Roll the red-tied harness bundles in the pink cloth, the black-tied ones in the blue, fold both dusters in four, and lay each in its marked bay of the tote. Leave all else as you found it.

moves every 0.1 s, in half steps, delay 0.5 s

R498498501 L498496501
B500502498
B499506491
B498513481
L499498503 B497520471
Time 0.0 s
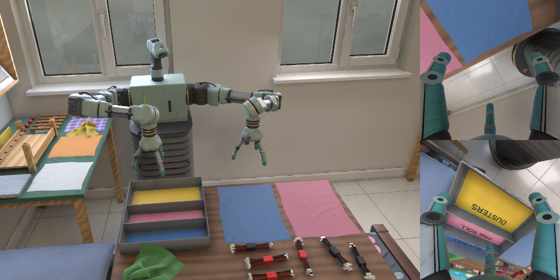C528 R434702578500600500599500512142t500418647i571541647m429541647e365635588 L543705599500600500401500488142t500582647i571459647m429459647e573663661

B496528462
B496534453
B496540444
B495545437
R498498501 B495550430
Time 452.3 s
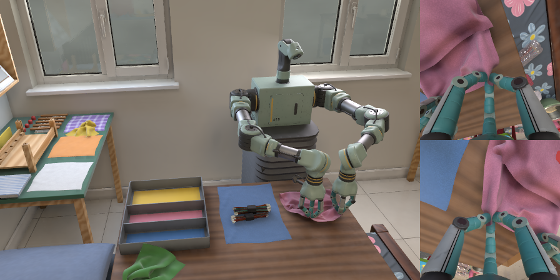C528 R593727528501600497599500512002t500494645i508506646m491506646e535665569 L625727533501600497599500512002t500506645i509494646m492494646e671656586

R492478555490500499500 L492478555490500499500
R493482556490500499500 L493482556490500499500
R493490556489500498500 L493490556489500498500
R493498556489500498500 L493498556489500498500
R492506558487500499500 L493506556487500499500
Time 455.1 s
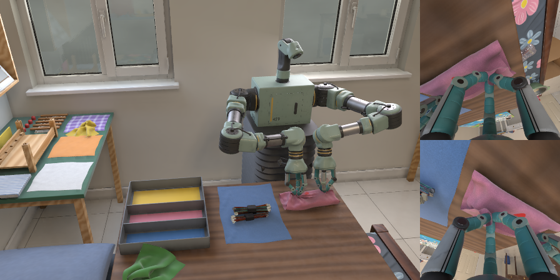C528 R589730563504595468599500512002t500494645i508506646m491506646e517669571 L621731568504595468599500513002t500506645i509494646m492494646e686656593

hold
R499498503
hold
hold
Rt500491499i503501501m497500501
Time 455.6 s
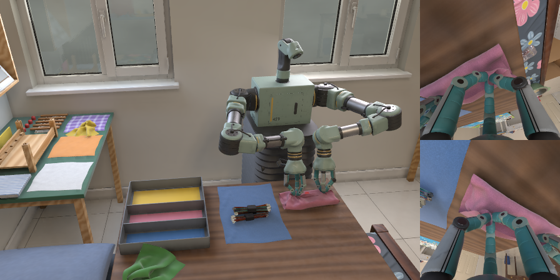C528 R588732565504595468599500512002t500494645i508506646m491506646e517671571 L621732569504595468599500512002t500506645i509494646m492494646e686657593

Rt500489501
Rt500488501
Rt500484503m498501500
Rt500484502
Rt500483502
Rt500483501
Rt500483500
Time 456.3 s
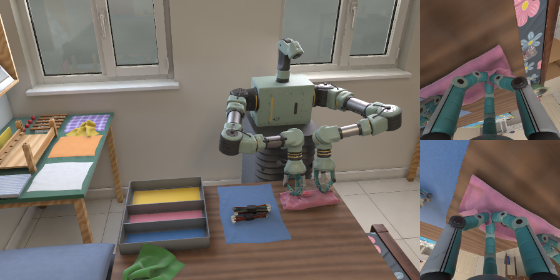C528 R589733565504595468599500512009t500486645i510507647m490506647e517671571 L621733569504595468599500513002t500506645i509494646m492494646e686657593

Rt500484499
Rt500487498
hold
hold
Rt500499500
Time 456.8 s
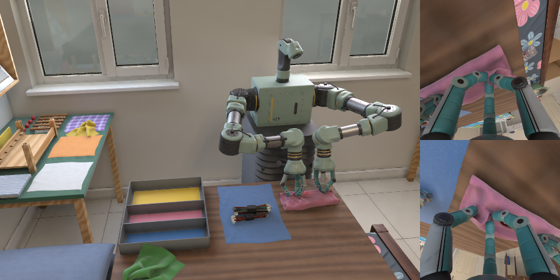C528 R589733565504595468599500512029t500458648i511507647m488507646e517671571 L621733569504595468599500513002t500506645i509494646m492494646e686657593

hold
Lt500509499i503499501m496500501
Lt500512501
Lt500513502
Lt500517503
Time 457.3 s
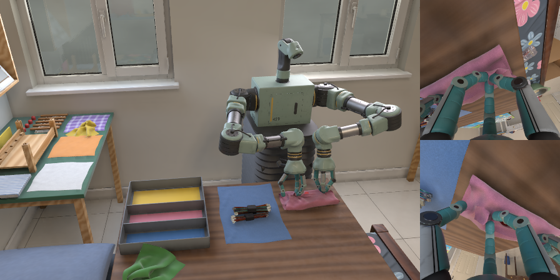C528 R589733565504595468599500512038t500446646i511507647m488507646e517671571 L621733569504595468599500513002t500506645i509494646m492494646e686657593

Lt500517502
Lt500517501
Lt500517500
Lt500517500
Lt500517499
hold
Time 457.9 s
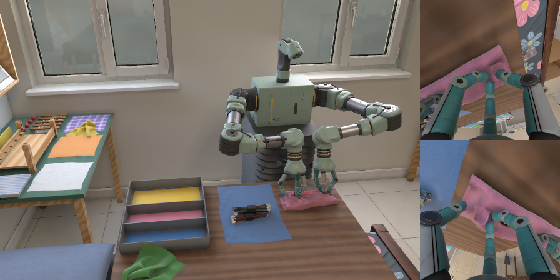C528 R589733565504595468599500512038t500446646i511507647m488507646e517671571 L621733569504595468599500513021t500530647i510494646m488494647e686657593

hold
hold
hold
R498492501 L501492502e500488500
R496484500 L501484502e501486502
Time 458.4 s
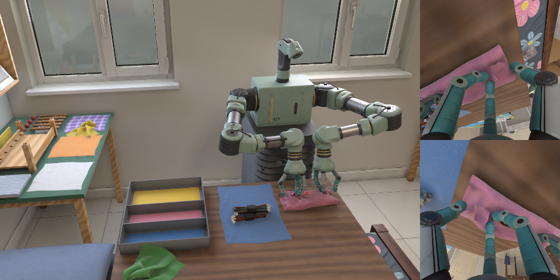C528 R589733565504595468599500512038t500446646i511507647m488507646e517671571 L621733569504595468599500513036t500553647i510494646m488494647e686657593

R496474498 L502474499e502478503
R495468496 L502468496
R497466492 L505466492
R498468489 L507468488
R501474483 L508474483502500499500
R501480480 L508478479503500501500
R503482472 L508480471
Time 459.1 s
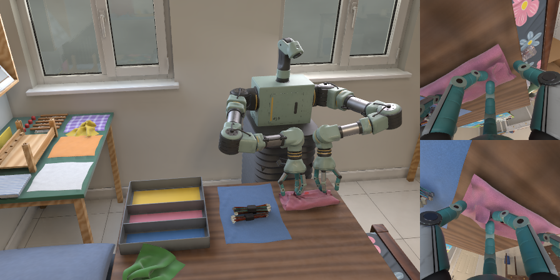C528 R588730564504595468599500512038t500446646i511507647m488507646e517669571 L621730569504595468599500512038t500554647i511493647m488494647e686654593

R504482466503500501500 L509482466
R506484461 L509484459502500499500
R507486455 L510486453
R509490451 L510488449503500501500
R510490449 L510492446
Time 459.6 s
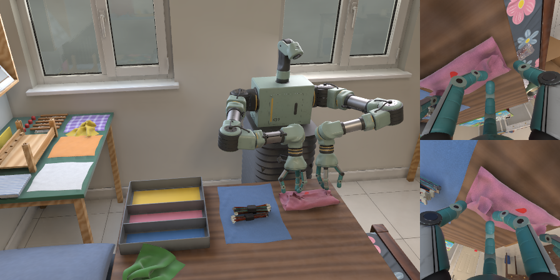C528 R588726561504595468599500512038t500446646i511507647m488507646e516666571 L623726566504595469599500512038t500554647i512493647m488494647e687651594

R509492451502500499500 L508494450
R506494461 L507496460
R504496476 L504496473500500500500
hold
hold
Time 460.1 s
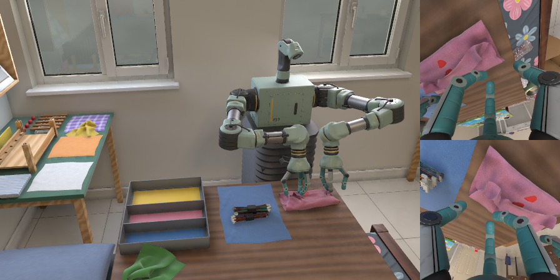C528 R590723552504595470599500512038t500446646i511507647m488507646e517665571 L625723556504595470599500513038t500554647i512493647m488494647e688650594

hold
hold
Rt500512500i525514500m475514500 Lt500488500i525486500m475485500
Rt500504500i530517500m469518500 Lt500496500i530483500m470482500
R498498501t500499500i531517499m469518500 Lt500501500i531482500m470482500
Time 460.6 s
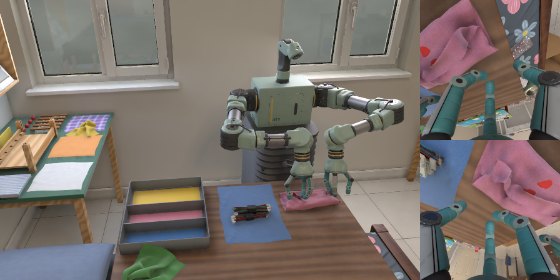C528 R591723547504596471599499512038t500446646i511507647m488507646e518665571 L626723551504596471599500513038t500554647i512493647m488494647e687651594

Li518489499
hold
Lt500501500
hold
Li501500500
R500498500
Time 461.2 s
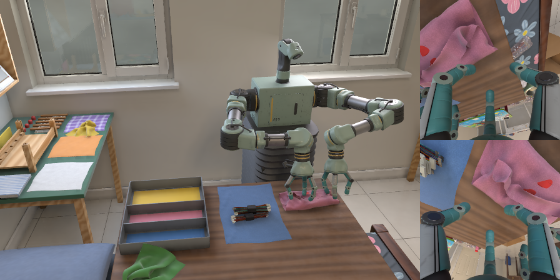C528 R591723547504596471599499512079t500449647i540523647m459523647e518665571 L626723551504596471599500513080t500551647i540477648m460477647e687651594

R502500496 L498500501
R503504493 L498504501
R505510490 L498510501
R505512490 L500512500
R505514490 L500514500
R503514493 L498516501
R502516496 L499518503
